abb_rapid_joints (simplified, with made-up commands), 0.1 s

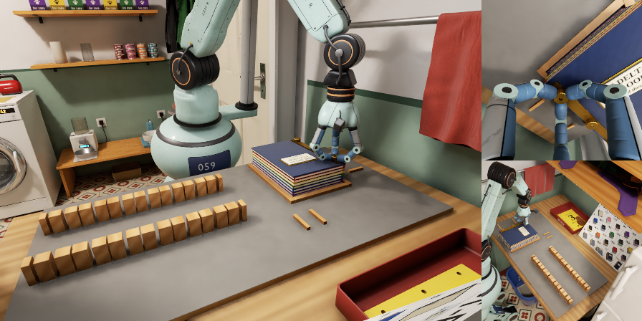R joints -29 24 111 -7 38 -165, 384 220 75, 0 0 -100, -94 -33 0, 15, tips 0 -16 131, 12 7 132, -14 7 132. Torso joints 257. Base. Camera 884 -243 363, -84 36 -40, 41 91 -4
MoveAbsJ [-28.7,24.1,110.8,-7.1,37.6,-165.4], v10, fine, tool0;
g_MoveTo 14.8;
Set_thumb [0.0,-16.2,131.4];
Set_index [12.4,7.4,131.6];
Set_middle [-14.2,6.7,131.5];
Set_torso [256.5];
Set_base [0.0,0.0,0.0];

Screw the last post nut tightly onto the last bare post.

MoveAbsJ [-28.7,24.1,110.8,-7.1,37.6,-162.2], v10, fine, tool0;
g_MoveTo 0.0;
Set_thumb [0.0,-11.2,128.3];
Set_index [6.9,3.4,127.6];
Set_middle [-6.7,3.7,127.6];
Set_base [0.1,0.0,0.0];
